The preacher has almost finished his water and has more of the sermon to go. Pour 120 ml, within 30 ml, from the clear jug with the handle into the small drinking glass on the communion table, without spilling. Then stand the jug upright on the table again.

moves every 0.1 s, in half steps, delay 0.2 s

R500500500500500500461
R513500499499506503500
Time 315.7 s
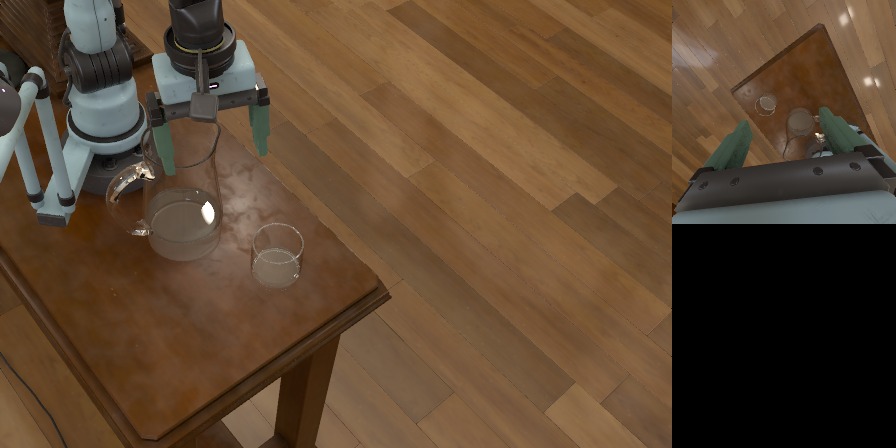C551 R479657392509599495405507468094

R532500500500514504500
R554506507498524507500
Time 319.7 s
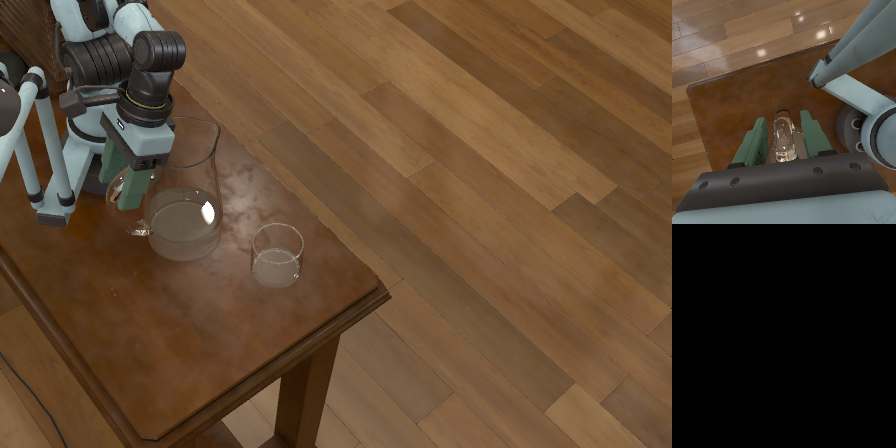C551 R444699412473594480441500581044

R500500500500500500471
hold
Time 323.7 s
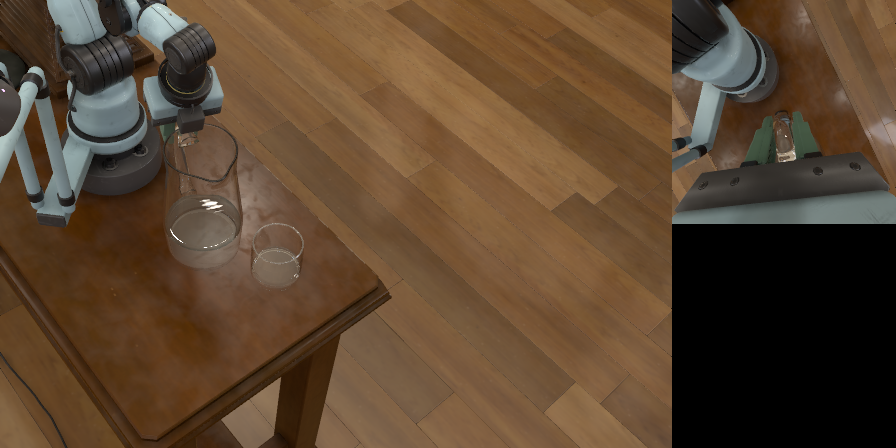C551 R462699445488594533594501534026

R532500505499538498500
R533498502499538498500
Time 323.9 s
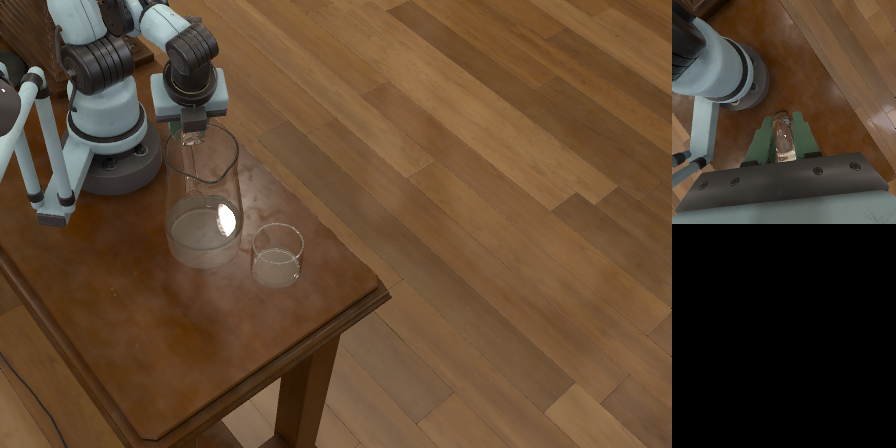C551 R465699445492594534598500521026

R532498500499538498500
R532498498499538498500
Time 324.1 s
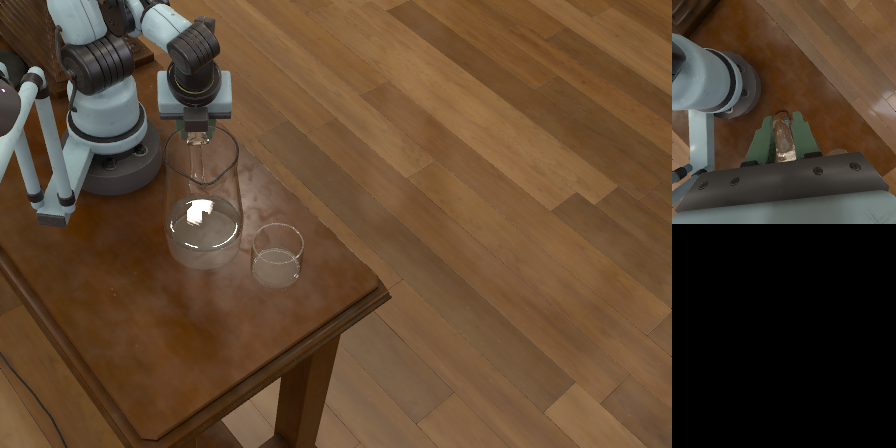C551 R468699446497594534600501508026

R527498498499534498500
R523498498500528500500
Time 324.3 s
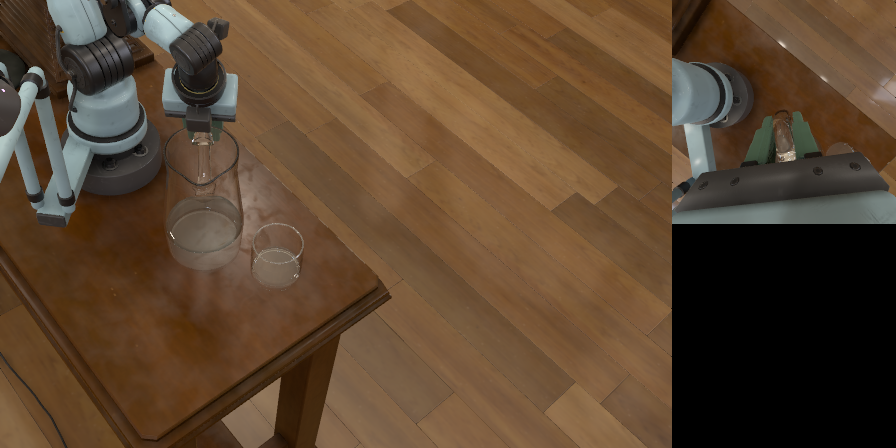C551 R471699446502594534600500494026

R516498498500522500500
R511498496499516498500
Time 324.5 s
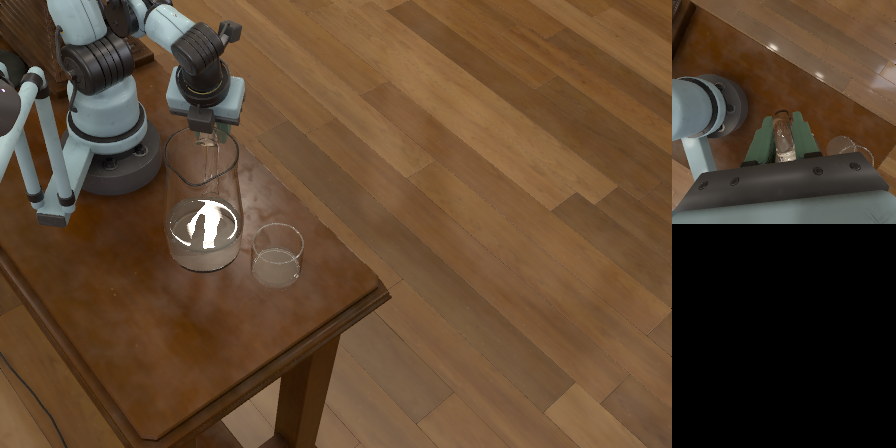C551 R474699445506594534598500482026

R506498498
hold
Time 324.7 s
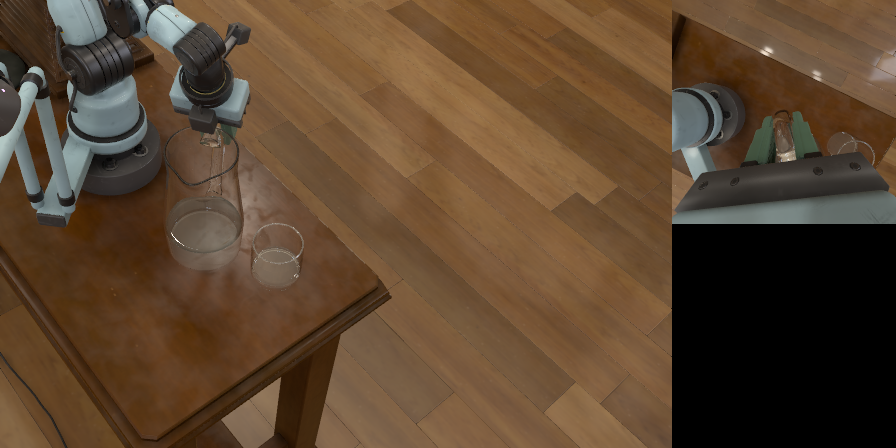C551 R476699445508594533597501475026

hold
R502498499499500498520
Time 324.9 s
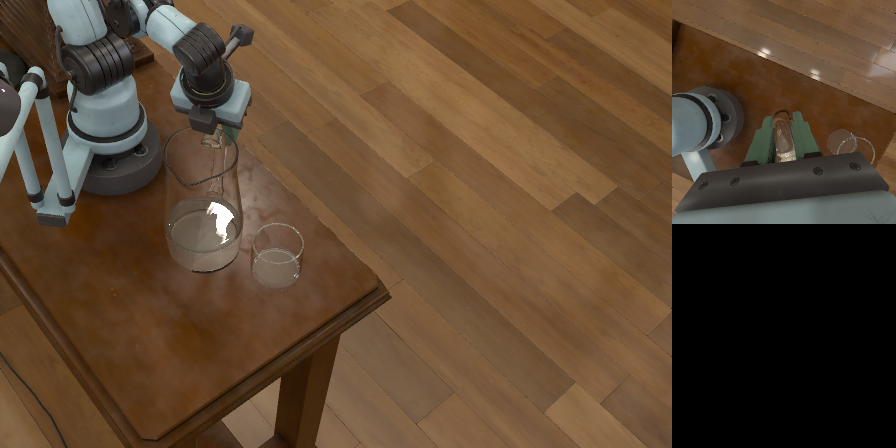C551 R476699445509594533596501473026

hold
hold
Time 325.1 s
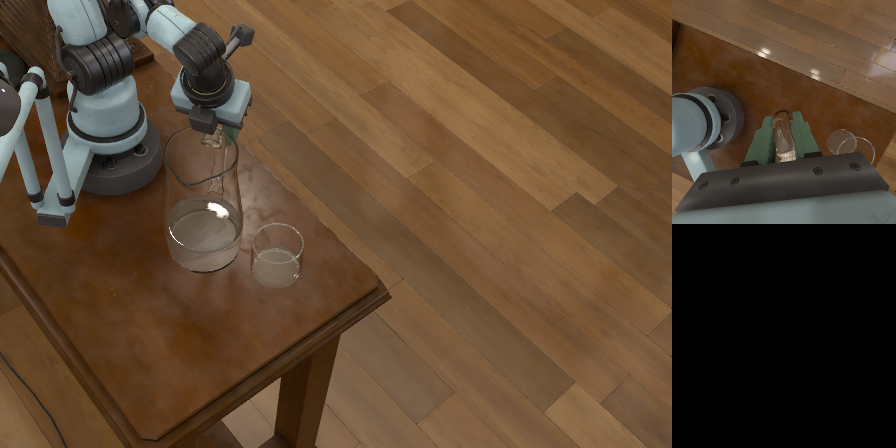C551 R476699445509594533596501473026

R500498500
hold
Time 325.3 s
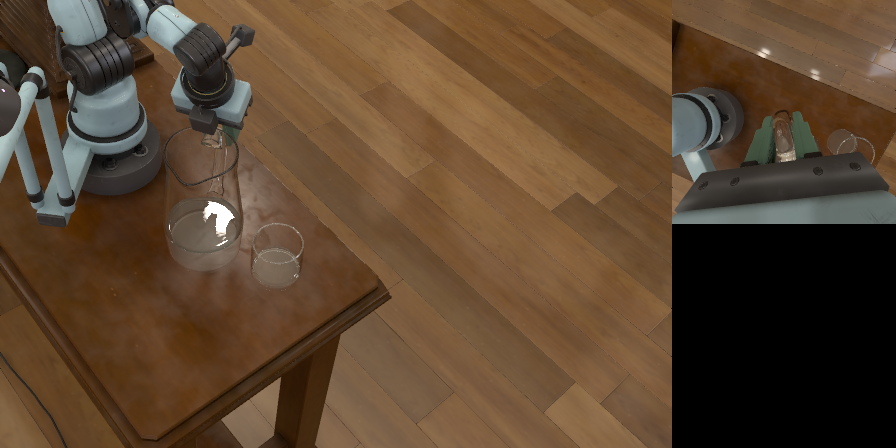C551 R476699445509594533596500473026

hold
hold
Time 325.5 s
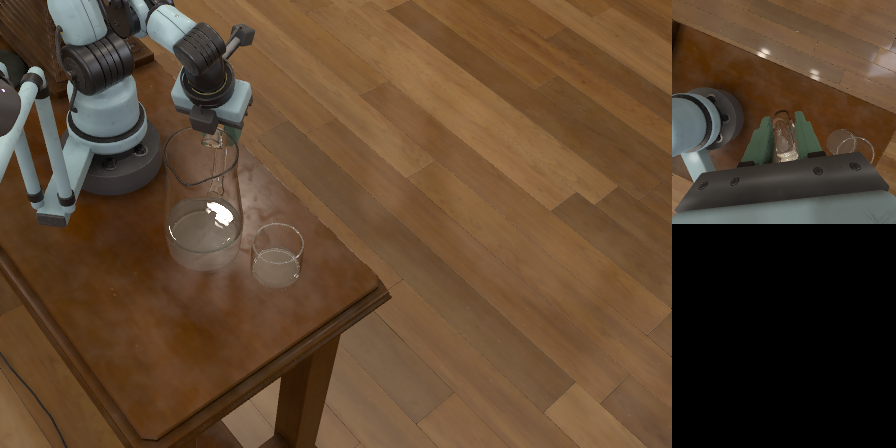C551 R476699445509594533596500473045

hold
R500502500
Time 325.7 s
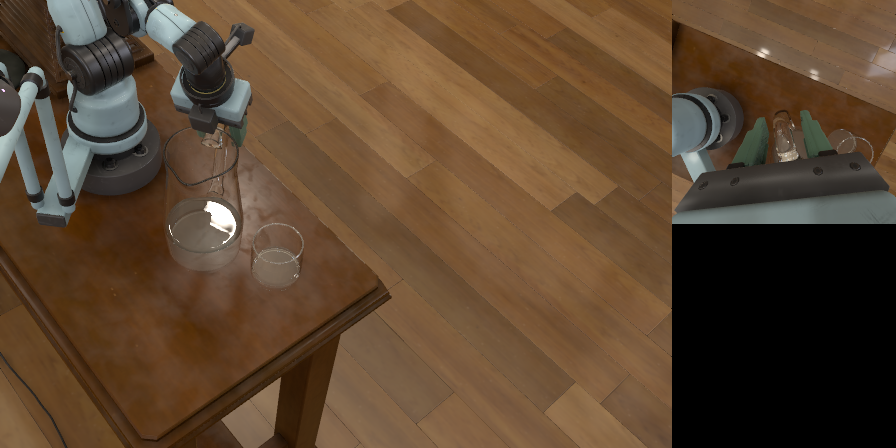C551 R476699445509594533596500473046

R499506498493500503500
R499510496482500505500
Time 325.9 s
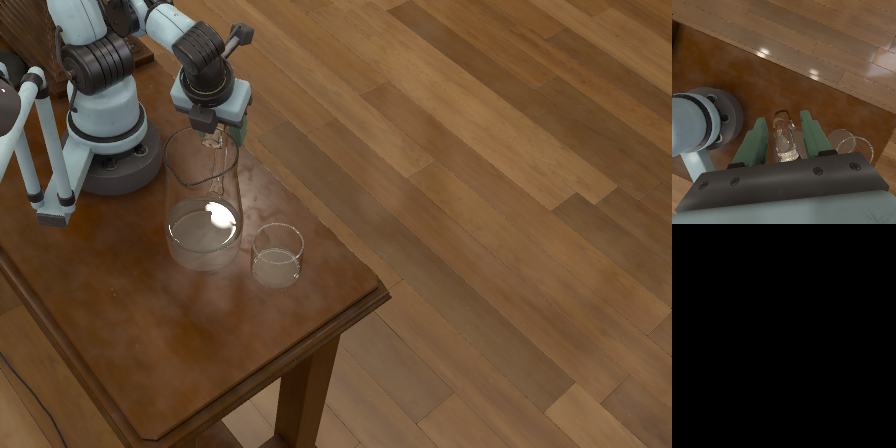C551 R476699445509594533596500473046

R499514496472498506500
R498518494468498506500
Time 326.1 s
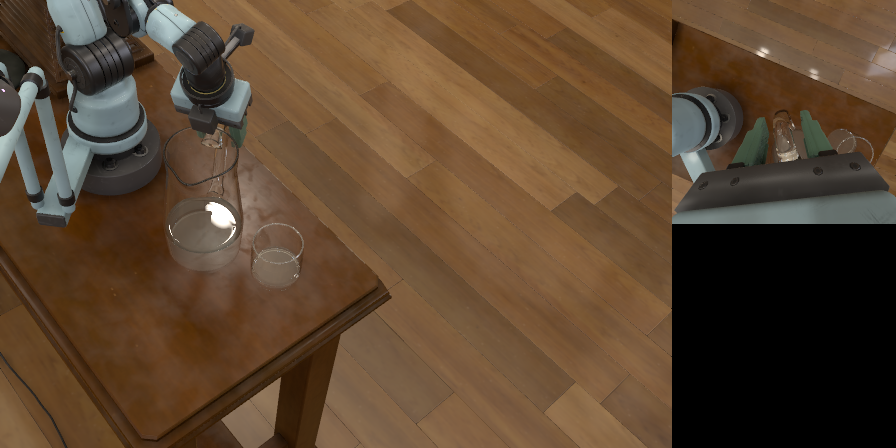C551 R476700445508595529596500473046

R498518494464498507500
R497518493464498507500
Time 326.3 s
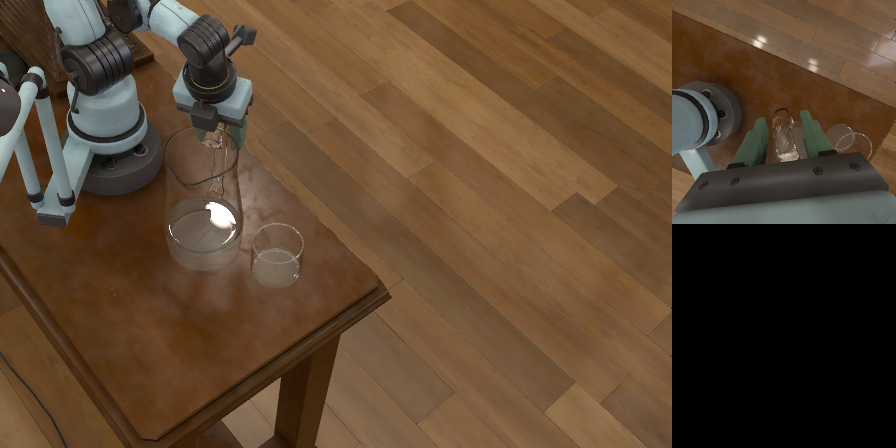C551 R476701444506598519596500474046

R500516494464498507500
R500516494466498507500
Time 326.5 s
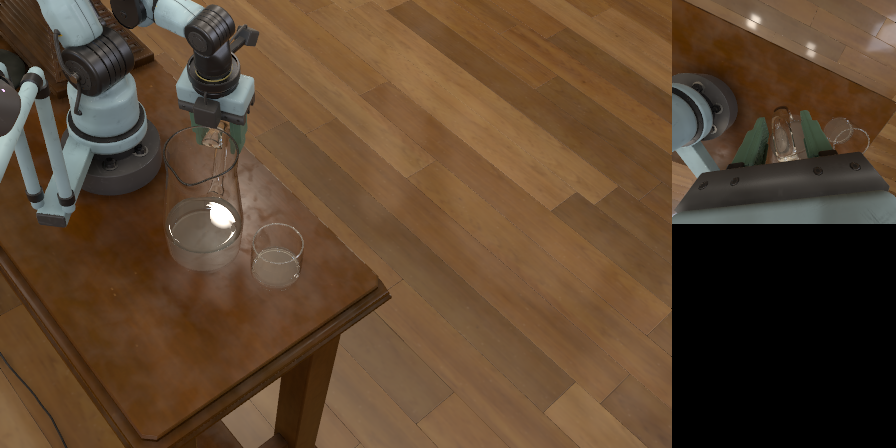C551 R476703444503600506597499474046

R500516494464498507500
R497516493464498507500
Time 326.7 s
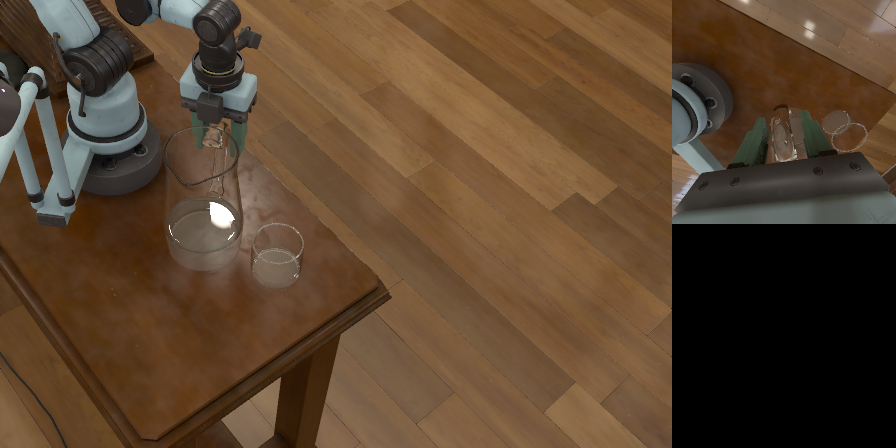C551 R476705443500600494597498475046

R498514494464498507500
R498512494467498509500
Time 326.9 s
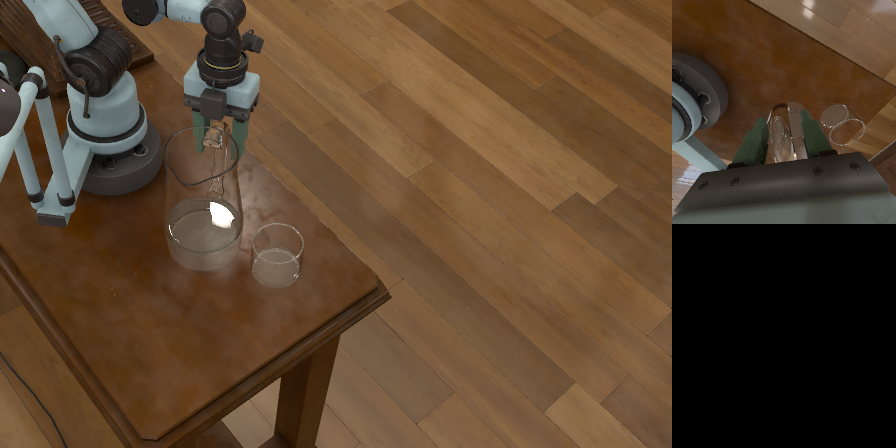C551 R475707442497598481597498476046

R500512494467498509500
R500512494465498509500
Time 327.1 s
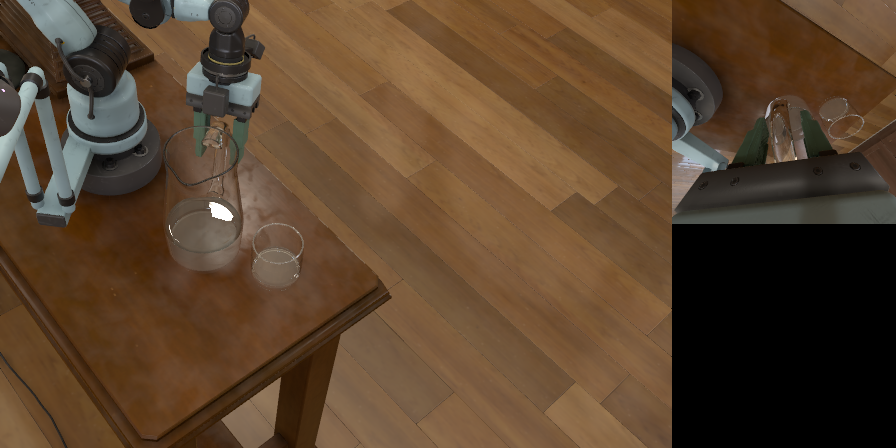C551 R475708442495595468597498477046

R498512494465498509500
R499512496467498509500
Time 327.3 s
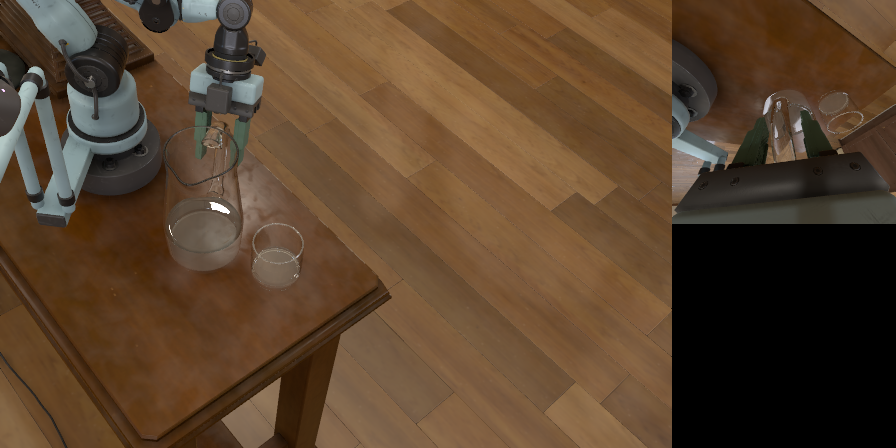C551 R475709441492590457598498478046

R499510496471498507500
R499508496474500506500
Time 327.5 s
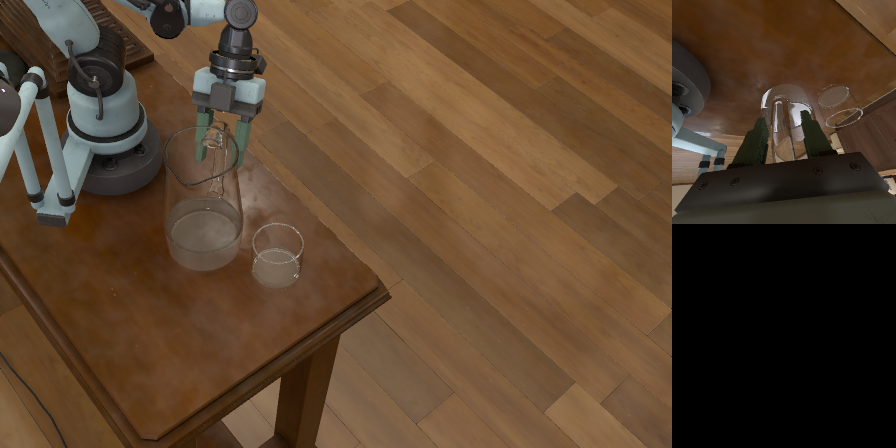C551 R475711440489583446598499479046

R496508491482500505500
R497508486491500504500
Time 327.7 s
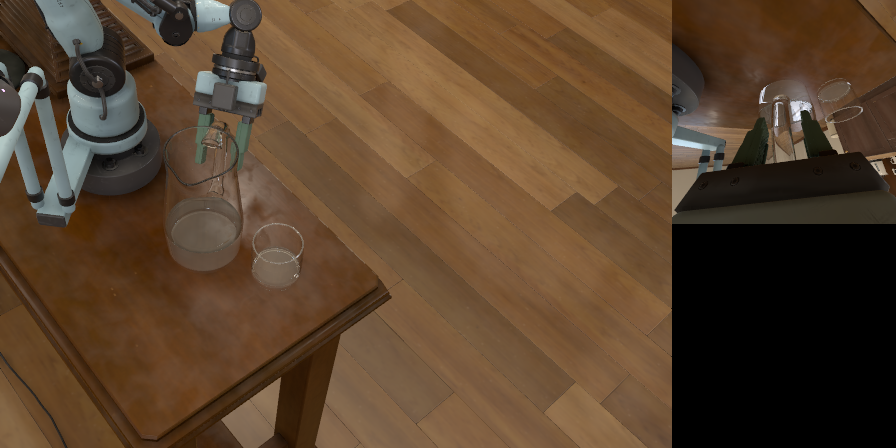C551 R475711440488578439598499480046

R498508484497500503500
R499506487
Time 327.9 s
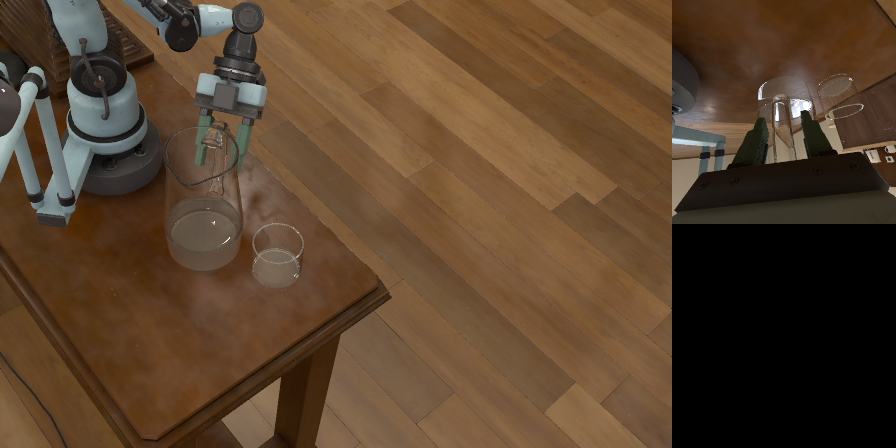C551 R474712439487573433598499480046

hold
R499500498
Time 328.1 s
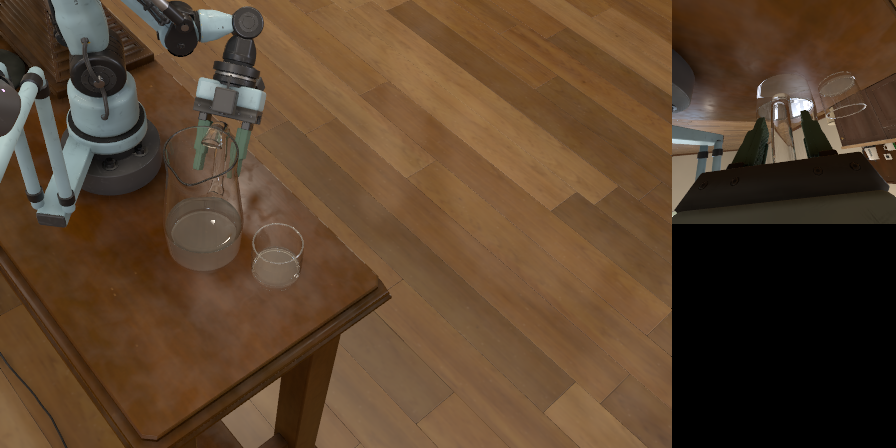C551 R474713437486572432598500480046

hold
hold
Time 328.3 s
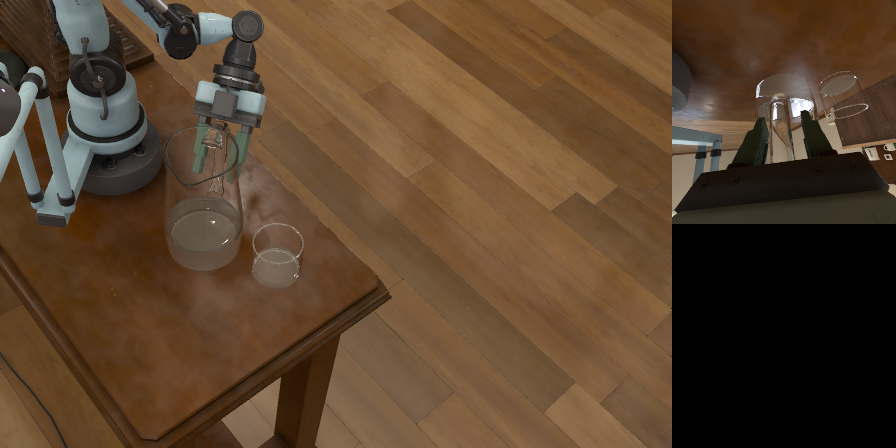C551 R474713437486572432598500480046

R500500500500500500460
R500500500500500500460
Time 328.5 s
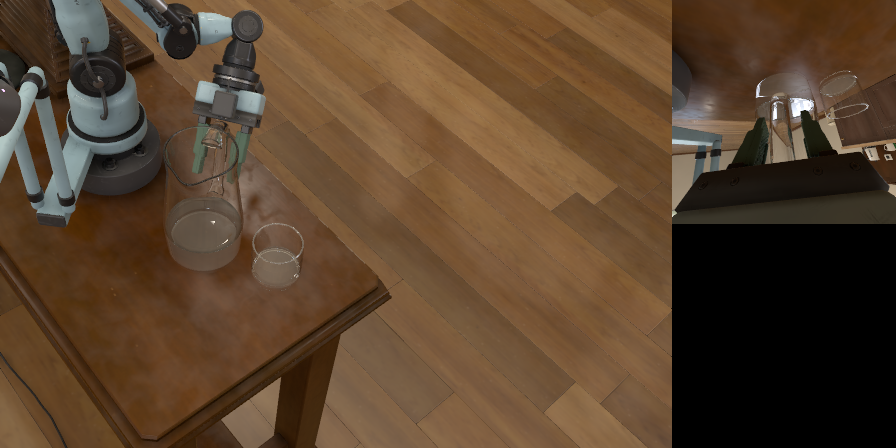C551 R474713437486572432598500480046

R500500500500500500460
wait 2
R500500500498500501461
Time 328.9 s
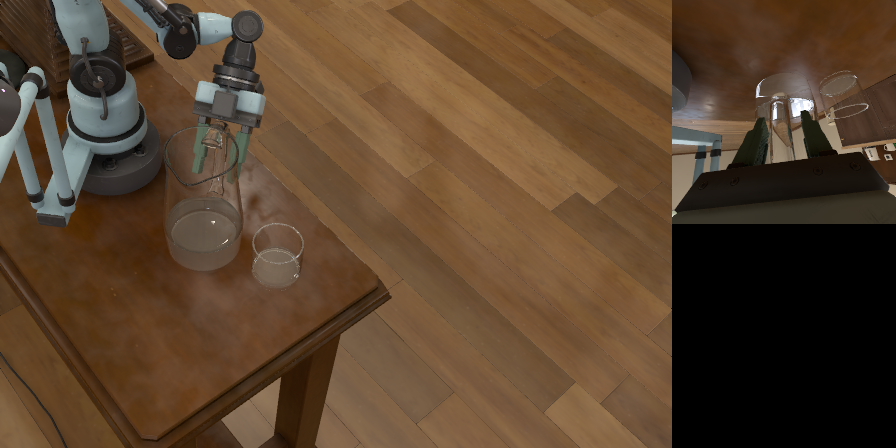C551 R474713437486572432598500480039

hold
hold
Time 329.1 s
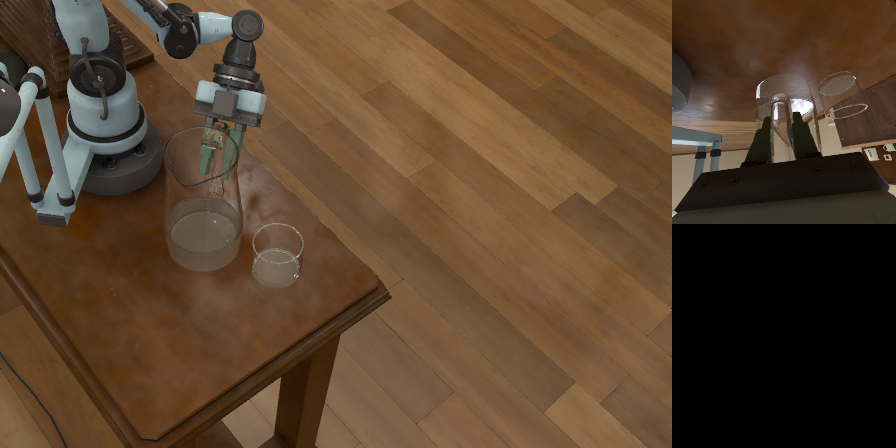C551 R474713437486572432598500480025

hold
hold
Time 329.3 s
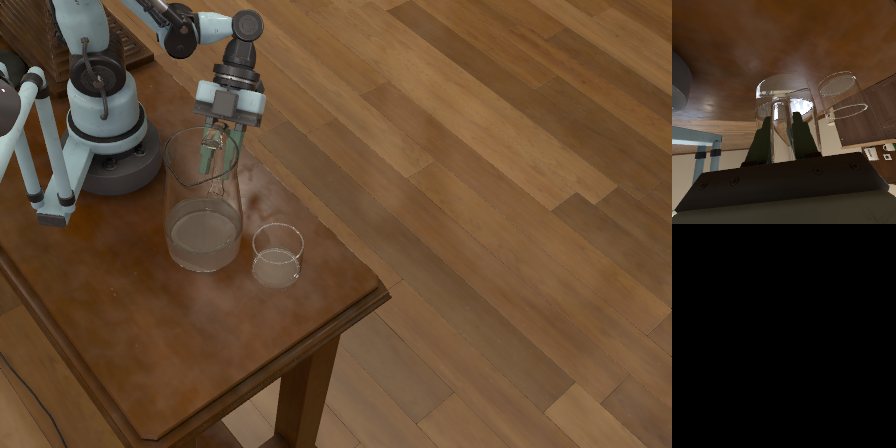C551 R474713437486572432598500480025

hold
hold
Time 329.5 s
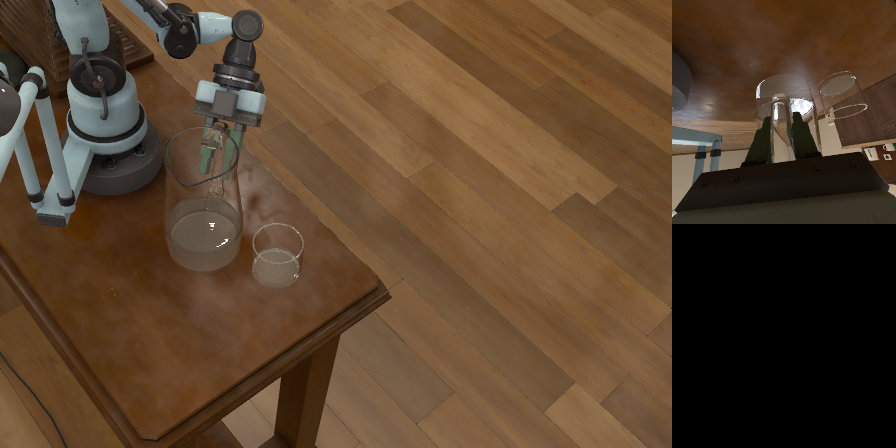C551 R474713437486572432598500480025

R499500498
R499496498
